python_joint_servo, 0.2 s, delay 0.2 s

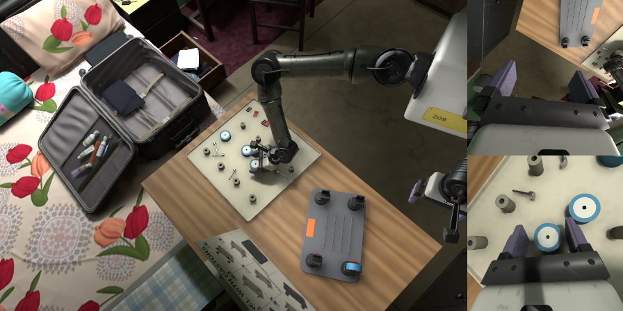R joints 45 78 -106 106 4 -72 -37, 309 -589 37, 33 -69 -64, -90 -43 0, 66. L joints 106 16 -83 114 109 -94 100, 369 -18 466, 0 0 -100, 0 -100 0, 94. Torso joints 461. Base. Camera 753 -222 1299, -31 -33 -89, -48 87 -15
right.servo_j([0.788, 1.355, -1.858, 1.850, 0.072, -1.252, -0.639])
right.gripper.move(0.066)
left.servo_j([1.854, 0.277, -1.448, 1.985, 1.902, -1.640, 1.737])
left.gripper.move(0.094)
torso.move(0.461)
base.move(0.000, 0.000, 0.000)

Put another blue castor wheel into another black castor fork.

right.servo_j([0.774, 1.337, -1.860, 1.827, 0.065, -1.246, -0.622])
